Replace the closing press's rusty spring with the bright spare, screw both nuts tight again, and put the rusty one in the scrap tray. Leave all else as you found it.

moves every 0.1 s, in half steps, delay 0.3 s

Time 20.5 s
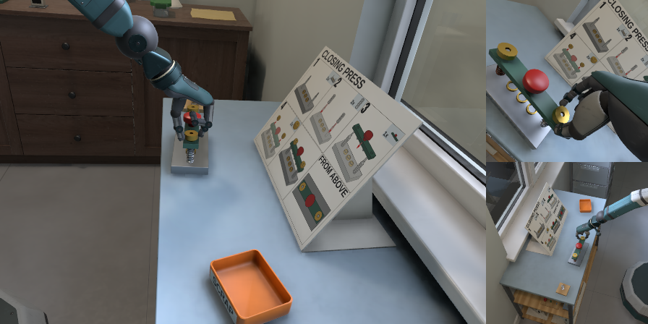C531 R484603443500600500596500529020t511521625i519567626m507544571e392495412

Rt498513498i502486497
Ri503487496
Rt497514497i504486496
Rt497515497i505486496
Rt497516497i505486496
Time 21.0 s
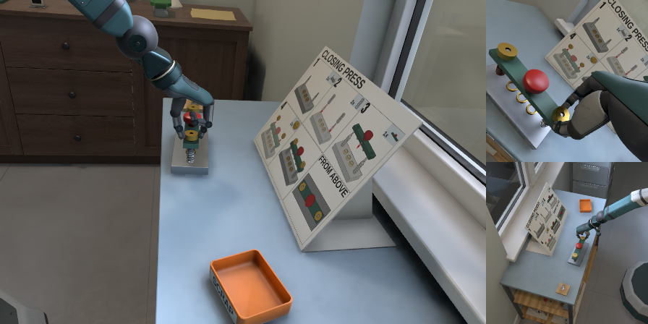C531 R484603443500600500596500529015t514524624i515563626m507544571e392495412

Rt497516498i504485496
Rt498517498i502484496
Rt500517498i500484496
Rt502516498
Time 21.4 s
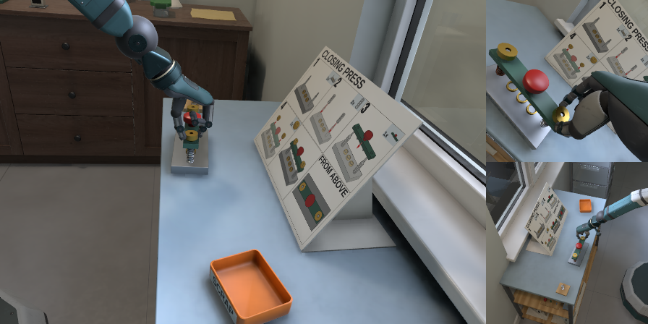C531 R484603443500600500596500529013t509525624i522562626m507544571e392495412

Rt497501500i503499499
Rt495498500i503502500
Rt497497500i503503500
Rt502495500i498505500
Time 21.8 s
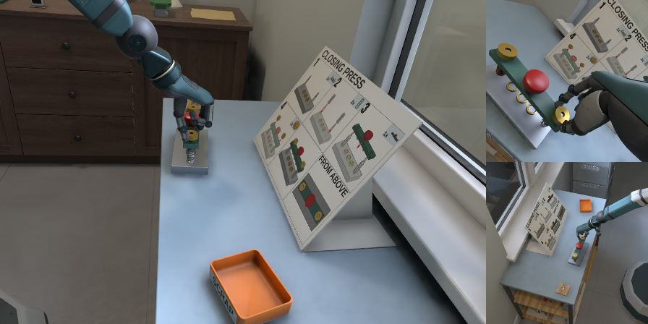C531 R484603443500600500596500529005t501530624i529557626m507544571e392495412

Rt510492500i491508500
Rt515492500i485508500
Rt514495500i486504500
Rt509501499i492498499
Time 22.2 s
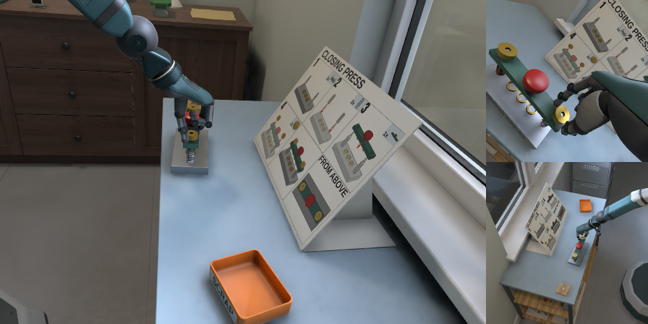C531 R484603443500600500596500529009t498527624i532560626m507544571e392495412

Rt505509499i498490498
Rt502514498i501485497
Rt499513498i502486497
Rt498513498
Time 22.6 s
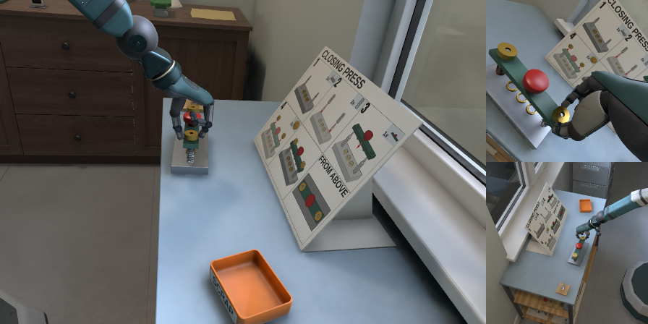C531 R484603443500600500596500529019t514521624i516566626m507544571e392495412

Rt497513497i503487496
Rt497514497i504486496
Rt497515498i505486496
Rt497516498i505485496
